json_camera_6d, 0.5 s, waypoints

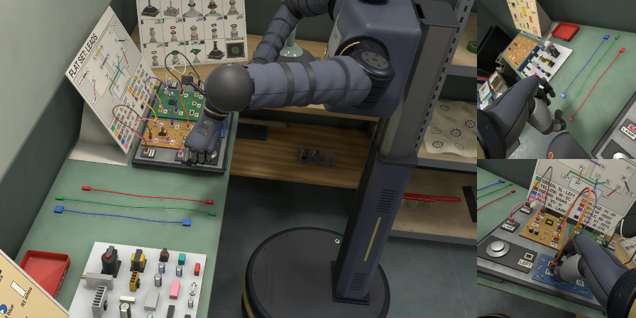R -78 -114 1776, -17 89 42, -98 -21 5, 0, tips 17 38 124, 16 55 125, 6 45 63, -10 43 56, -22 42 51. L -112 -3 1466, -9 61 79, 49 -67 56, 18, tips 17 -24 106, 17 -70 108, 7 -43 74, -10 -40 66, -21 -40 59. Base. Camera 1899, 7 -75 -65
{"right": {"position": [-0.078, -0.114, 1.776], "rotation": [-0.128, 0.399, -0.908, -0.977, -0.210, 0.045], "gripper": 0.000, "thumb": [0.017, 0.038, 0.124], "index": [0.016, 0.055, 0.125], "middle": [0.006, 0.045, 0.063], "ring": [-0.010, 0.043, 0.056], "little": [-0.022, 0.042, 0.051]}, "left": {"position": [-0.112, -0.003, 1.466], "rotation": [-0.870, -0.433, 0.237, 0.486, -0.668, 0.563], "gripper": 0.018, "thumb": [0.017, -0.024, 0.106], "index": [0.017, -0.070, 0.108], "middle": [0.007, -0.043, 0.074], "ring": [-0.010, -0.040, 0.066], "little": [-0.021, -0.040, 0.059]}, "base": [0.000, 0.000, 0.000]}

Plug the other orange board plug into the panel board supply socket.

{"right": {"position": [-0.078, -0.111, 1.779], "rotation": [-0.131, 0.403, -0.906, -0.977, -0.206, 0.049], "gripper": 0.001, "thumb": [0.020, 0.057, 0.116], "index": [0.020, 0.036, 0.117], "middle": [0.006, 0.045, 0.063], "ring": [-0.010, 0.043, 0.056], "little": [-0.021, 0.041, 0.051]}, "left": {"position": [-0.126, 0.122, 1.483], "rotation": [-0.990, -0.137, 0.042, 0.122, -0.652, 0.749], "gripper": 0.018, "thumb": [0.017, -0.024, 0.106], "index": [0.017, -0.070, 0.108], "middle": [0.007, -0.043, 0.074], "ring": [-0.010, -0.040, 0.066], "little": [-0.021, -0.040, 0.060]}, "base": [0.000, 0.000, 0.000]}
